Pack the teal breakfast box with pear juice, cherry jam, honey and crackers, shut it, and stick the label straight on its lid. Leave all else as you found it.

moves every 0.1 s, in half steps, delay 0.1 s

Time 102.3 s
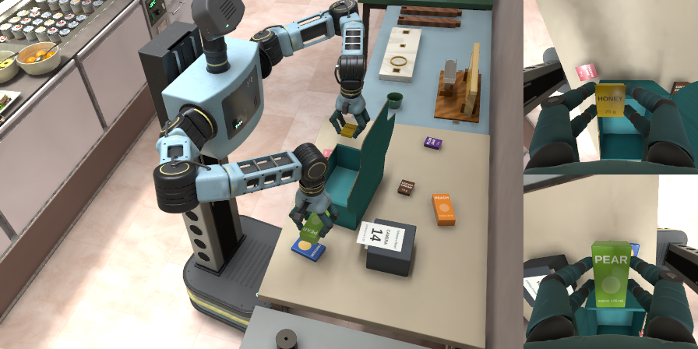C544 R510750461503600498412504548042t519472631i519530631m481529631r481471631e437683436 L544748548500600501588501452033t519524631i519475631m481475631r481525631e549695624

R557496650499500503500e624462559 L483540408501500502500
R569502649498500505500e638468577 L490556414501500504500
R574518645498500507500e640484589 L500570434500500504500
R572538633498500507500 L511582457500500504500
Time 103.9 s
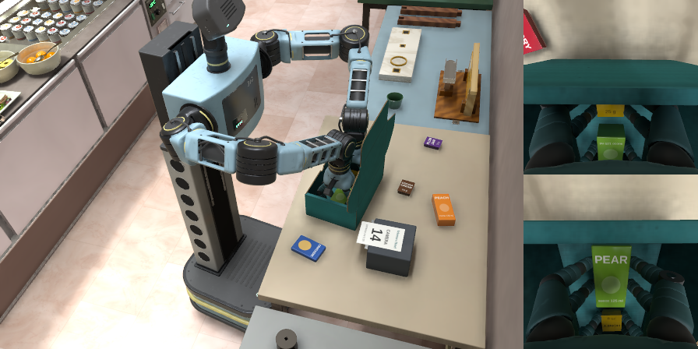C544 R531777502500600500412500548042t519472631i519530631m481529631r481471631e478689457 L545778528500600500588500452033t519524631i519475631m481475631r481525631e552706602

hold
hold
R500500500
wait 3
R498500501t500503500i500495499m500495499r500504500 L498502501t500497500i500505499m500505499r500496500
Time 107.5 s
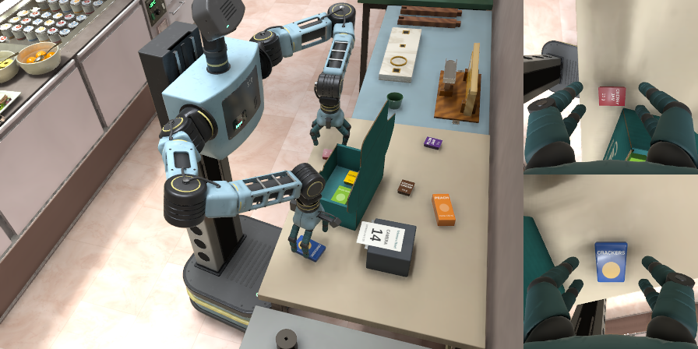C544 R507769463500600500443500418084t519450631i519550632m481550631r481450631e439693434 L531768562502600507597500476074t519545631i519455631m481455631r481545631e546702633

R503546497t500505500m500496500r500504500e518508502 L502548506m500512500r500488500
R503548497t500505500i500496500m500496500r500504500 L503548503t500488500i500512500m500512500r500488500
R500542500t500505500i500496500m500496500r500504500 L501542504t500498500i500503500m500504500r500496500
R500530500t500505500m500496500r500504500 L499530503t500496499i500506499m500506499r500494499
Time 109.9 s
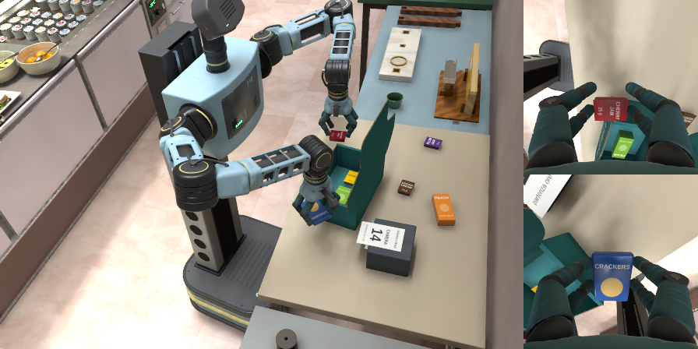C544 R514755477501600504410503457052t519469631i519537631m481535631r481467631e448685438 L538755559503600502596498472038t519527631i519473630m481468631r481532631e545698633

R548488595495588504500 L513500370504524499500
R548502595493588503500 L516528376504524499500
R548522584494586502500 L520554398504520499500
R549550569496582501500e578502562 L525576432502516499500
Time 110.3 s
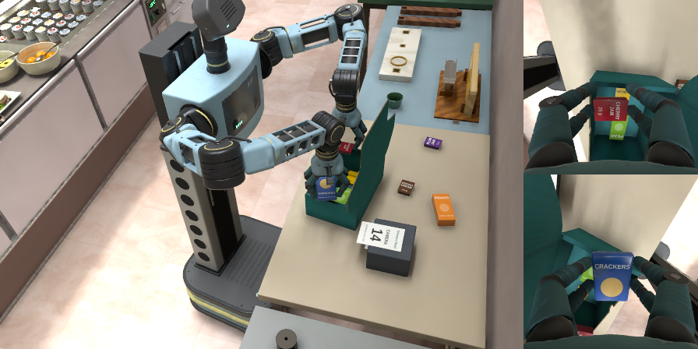C544 R522751492499600501400499505051t519469631i519537631m481535631r481467631e462679447 L541753538503600505591499459038t519527631i519473630m481468631r481532631e551694611

R542572546499566498500e563518546 L523584465500510500500
R528586521501544497500e545530527 L517584489500506500500
R514584503500524496500 L511572500
R504572494 L506558504
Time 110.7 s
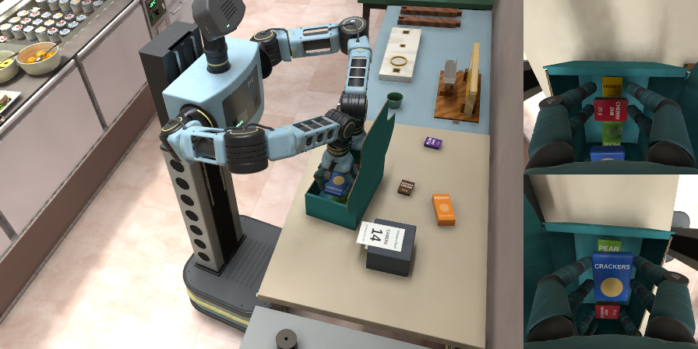C544 R529761501498600499410499543051t519469631i519537631m481535631r481467631e474680456 L545766530503600506588500452038t519527631i519473630m481468631r481532631e552699601

R498550494501504497500 L501538504
R497528497 L499522503
hold
L498502501
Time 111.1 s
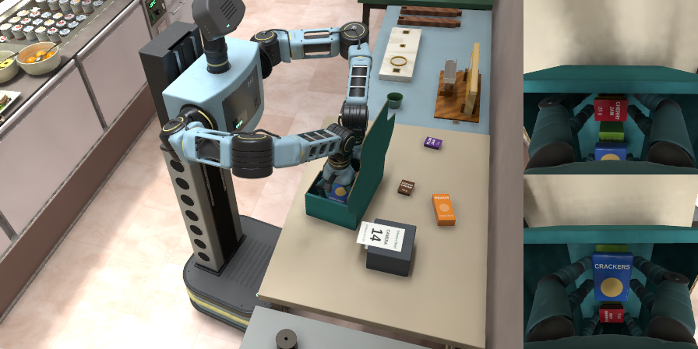C544 R530771500500600500412500548051t519469631i519536631m481535631r481467631e476685456 L546774530503600506588500452038t519527631i519473630m481468631r481532631e552703601

hold
hold
R498502501t500501500i500498500m500498500r500502500 L498502501t500501500i500499500m500504500r500495500
Rt499500500i500499500m500499500r500499500 Lt500504500i500495500m500501500r500499500
R498504501t500498500i500502500m500502500r500498500 L498504501t500508500i500491500m500496500r500503500
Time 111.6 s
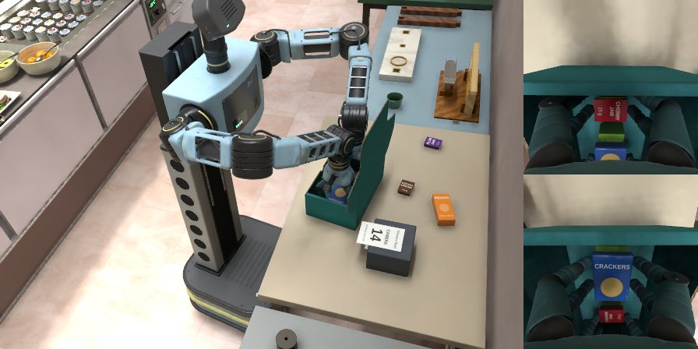C544 R530772500500600500412500548052t519468631i519537631m481535631r481467631e476685456 L546774530503600506588500452038t519528631i519473630m481468631r481532631e552703601

R498498501t500496500i500505500m500504500r500496500 Lt500509501i500491501m500495500r500505500
R498476501t500491500i500508500m500508500r500492500 Lm500495500
R496450500501502497500t500492500i500505500m500506500r500494500 L498494501t500503500m500497500
R488416496502502493500t500495500i500501500m500502500 L497474499i500498500m500499500
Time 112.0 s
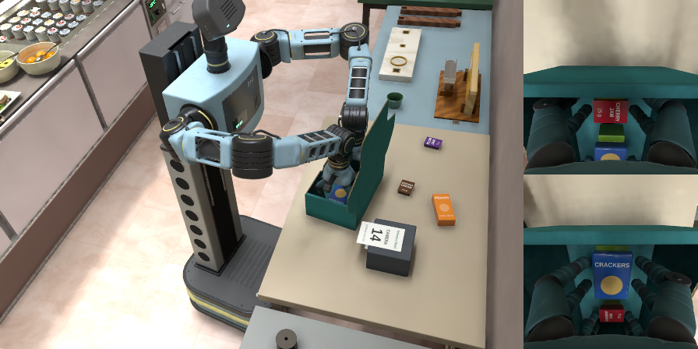C544 R530770500500600500412500548063t518462631i519542631m481540631r481462631e476685456 L546775530503600506588500452056t519537631i519464631m481464631r481536631e552703601

R476394484502504488500i500498500 L495448498497500499500
R458392454503506480500 L490416497493498498500
R441404420502508471500 L489392504486496497500
R430426388501506465500e333488415 L501384534477496492500
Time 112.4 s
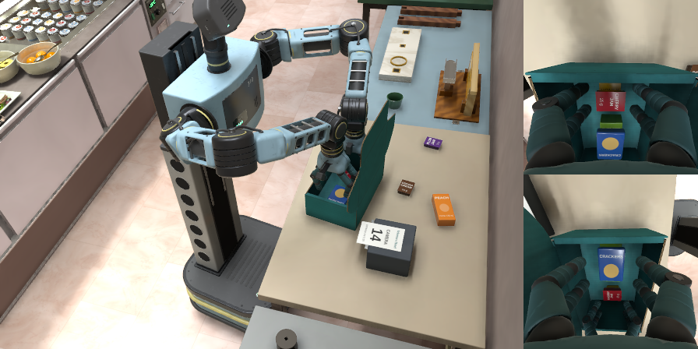C544 R527754496508600501414507550066t518459631i519541631m481541631r481460631e467677452 L545766530504600503588498453058t519537631i519463631m481463631r481537631e552701602

R427444370502504463500e316518420 L521390569471496486500
R439458361503502464500 L545412605466496483500
R457464358501500465500 L568434624463498482500
R499470361501496470500 L587452629463498482500
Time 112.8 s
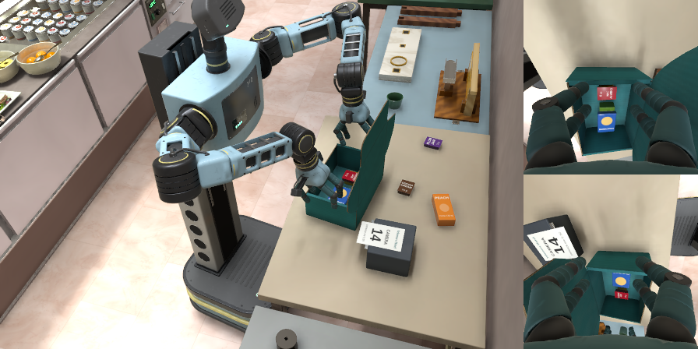C544 R516744475530595503418524552065t518459631i519541631m481541631r481460631e438678438 L550749540511598486588484456058t519537631i519463631m481463631r481537631e550695620

R540472368498492473500 L603462619464500484500
R585476387496490478500 L620466586468502485500
R608476408493488483500e560486504 L636470545475506486500
R614480434494490485500e576478509 L643472497482510488500e508496488
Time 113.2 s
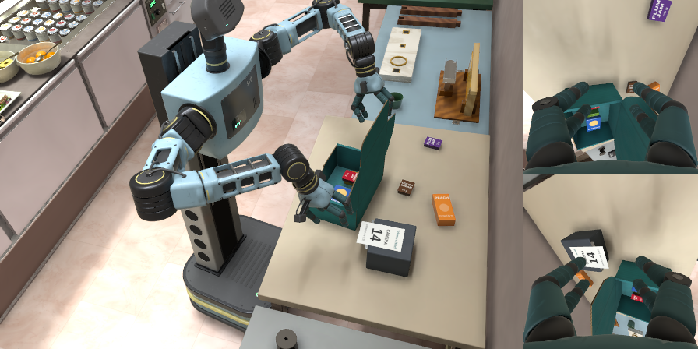C544 R524740455543590505420536548065t518459631i519541631m481541631r481460631e424687434 L567742557520592466586467461058t519537631i519463631m481463631r481537631e537700647

R600484454496492489500 L637476461487512490500e538486449
R569490473496494491500 L615478442490512491500
R540492486 L588482440493510492500
L554486453495506493500
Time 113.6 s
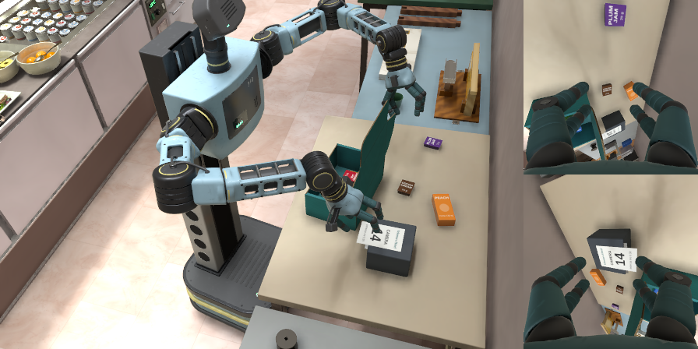C544 R540737447548588505420541543065t518459631i519541631m481541631r481460631e437684436 L591738550521588458581460457058t519537631i519463631m481463631r481537631e542698640

L529490471
hold
hold
L499500498499500498500
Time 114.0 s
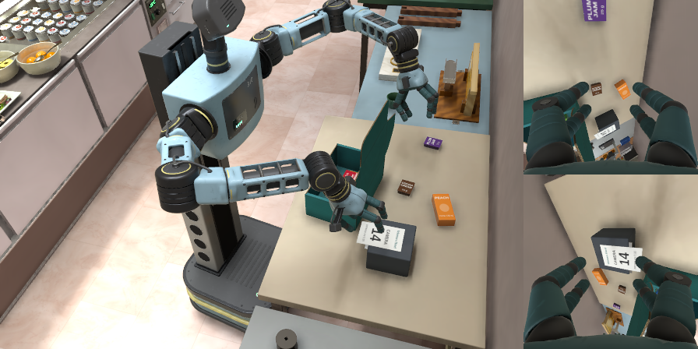C544 R541737447549587505420542543065t518459631i519541631m481541631r481460631e437684436 L595736547522587457580458457058t519537631i519463631m481463631r481537631e544698636

hold
hold
hold
R497500514t500512500i500488500m500488500r500512500 L486498491t500488500i500512500m500512500r500488500
R496500529 L474498482
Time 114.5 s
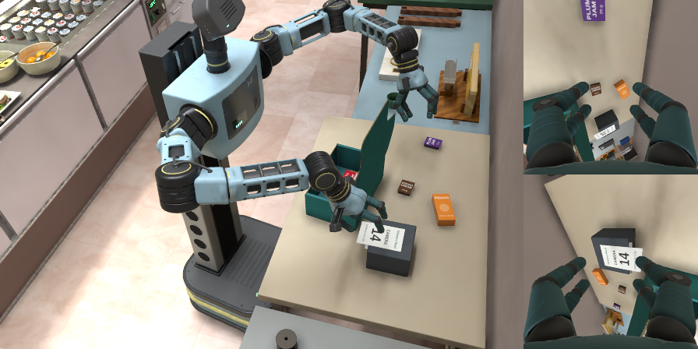C544 R541737447549587505420542543065t518459631i519541631m481541631r481460631e438684436 L595737547522587456580458457058t519537631i519463631m481463631r481537631e544698636

R491498538500502500500t500512500i500488500m500488500r500512500 L463498482t500488500i500512500m500512500r500488500
R486498540t500507500i500489500m500489500r500511500 L459500488t500496499i500506499m500506499r500494499
R479498534502504499500t500507499i500489498m500489498r500511498 L461500498498496501500t500488496i500519494m500519494r500481494
R475498529504506499500t500504500i500495500m500496500r500505500 L461500505496494501500t500496499i500507498m500507498r500493498
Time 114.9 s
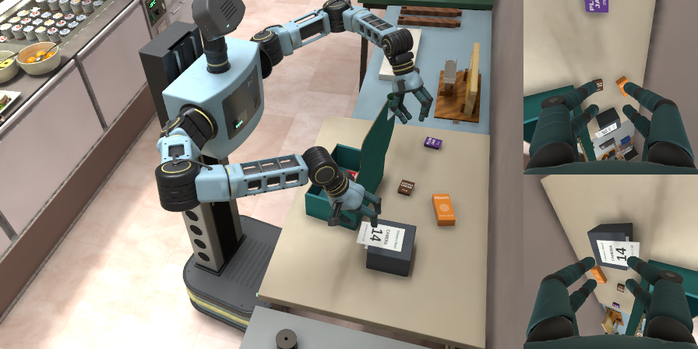C544 R540737452549587504421542544039t518473631i519528632m481528631r481472631e437683436 L590737544523587456580458457033t519524631i519475631m481475631r481525631e544698636

R469500530504508499500t500509498i500488497m500488497r500512497 L459498510496492501500t500489497i500517495m500517495r500483495
R466500535504508499500t500516495i500476491m500477491r500523491 L450498509497492503500t500504502i500493503m500493503r500507503
R464500546505510496500t500500501i500501501m500501501r500498501 L441498504497490503500t500505502m500490504
R466500554506512498500t500494502i500508502m500508503 L435500500495488504500m500485505
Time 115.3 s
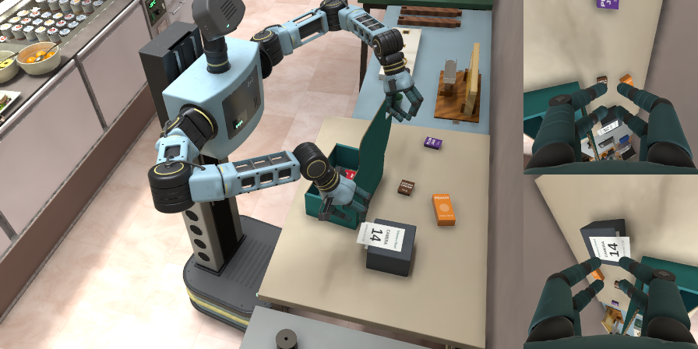C544 R535737456550587504422542547015t518483629i519514629m481515629r481486629e433683435 L584737546524586456581457460012t519516629i519488628m481488627r481512628e541698640

R468500560506514498500m500516505r500486504e488488503 L431500495495486504500m500489503
R473498567506514498500m500511503e498482505 L428500487495486504500m500492501
R483500571506514498500m500508501e512478508 L430500476494488502500
R492500572506512498500e526476511 L436500467494490502500m500497500
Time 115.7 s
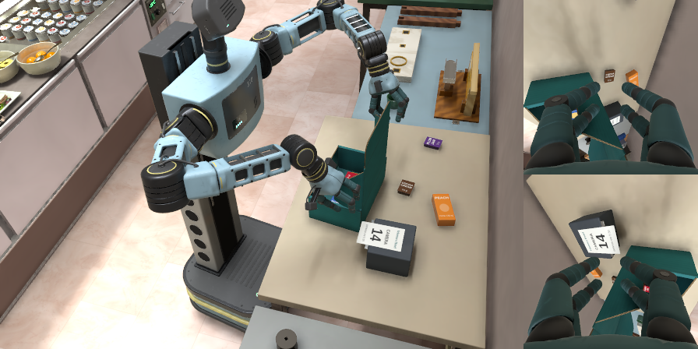C544 R530737465551586503427542553027t518478631i519521631m481524632r481478631e431682436 L573737545525586455585458467028t519522631i519478631m481474632r481522631e540699643

R501500562m500502500 L447500465496492501500m500499500
R507500551m500499500 L461500466m500501500
R510498537 L474498472m500502500
R511498528m500498500 L482498477m500503499
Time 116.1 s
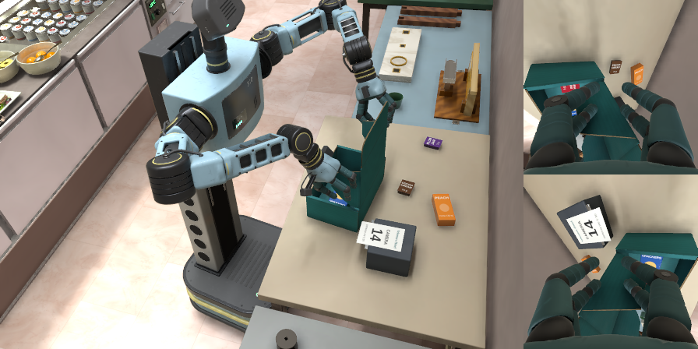C544 R530737476552585502430542558028t518477631i519522631m481527632r481477631e435678437 L565737540527585454586458472028t519522631i519478631m481472632r481522631e541698640

R507498517 L490498485m500503499
R500500506m500498499 L496500495501502502500m500503499
R493500483504488500500 L509500512498512505500m500503499
R489502461509474501500m500498499 L526500528497526508500m500503500
